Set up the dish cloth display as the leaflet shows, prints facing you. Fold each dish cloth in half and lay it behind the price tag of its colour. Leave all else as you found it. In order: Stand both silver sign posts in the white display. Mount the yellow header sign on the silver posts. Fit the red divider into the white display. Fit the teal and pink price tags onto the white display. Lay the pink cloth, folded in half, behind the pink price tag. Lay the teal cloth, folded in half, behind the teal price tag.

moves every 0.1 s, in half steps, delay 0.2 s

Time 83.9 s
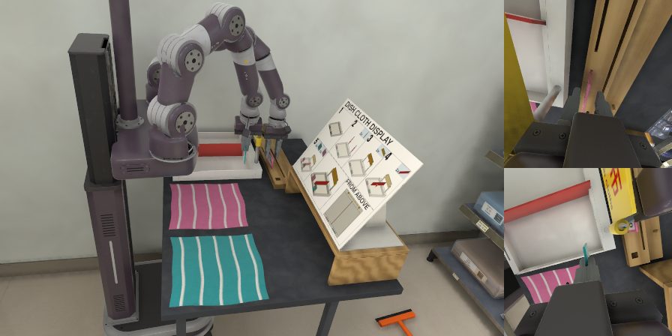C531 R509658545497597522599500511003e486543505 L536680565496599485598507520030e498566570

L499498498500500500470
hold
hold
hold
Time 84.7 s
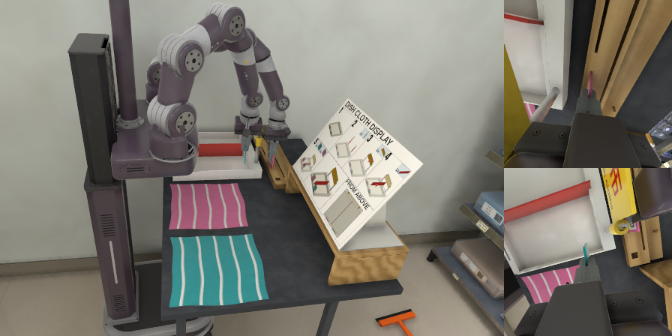C531 R509658545497597522599500511003e486543505 L536679565496599485598507520003e498565570

R499502510 L495430503
R499502510 L487418513
R498500508 L476406522
R498500508 L470400528
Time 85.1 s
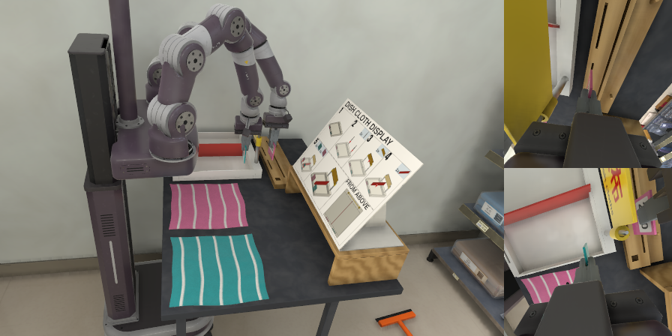C531 R510659547497597522599500511003e487544507 L535662566497599485598506520003e490553570

R498502508 L467402530
R499502510 L463404535
R499502510 L457410541
R498502508 L448422552
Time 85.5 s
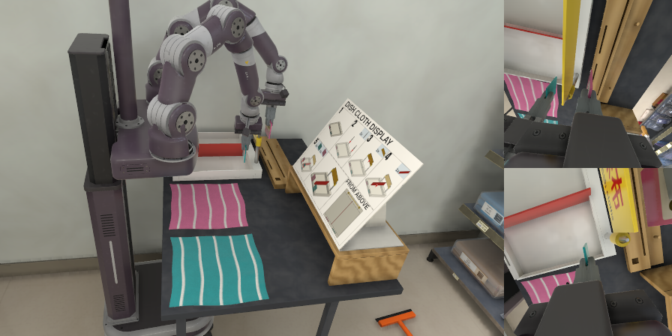C531 R510660549497597522599500511003e487545508 L529643572497599485598506520003e481542572

R500500507 L438440560
R501500509 L431468567
R499502510 L429498571
R498502508 L435536566
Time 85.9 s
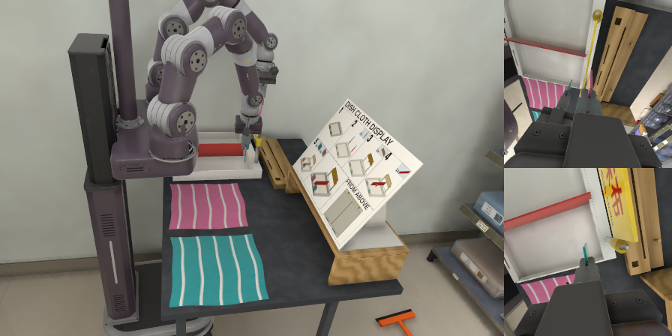C531 R510660552497597522599500511003e487546510 L516628586497599484598506520003e464531576

R500500507 L447566555
R501500509 L461586539503500501500
R500502507 L471596525
R497502507 L477604519
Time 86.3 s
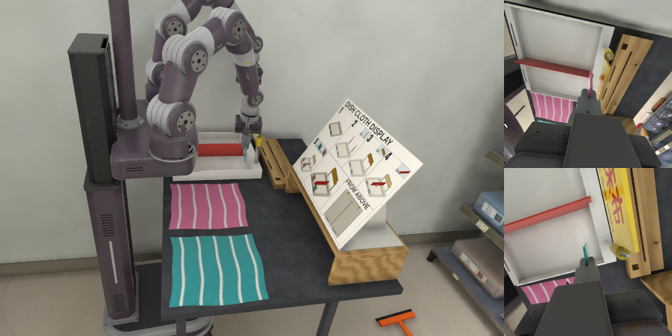C531 R510661554497597522599500511003e488547512 L504640598497599484598506520003e464534583

R497502507 L482598516
R498500504 L488560510
L494520501
hold
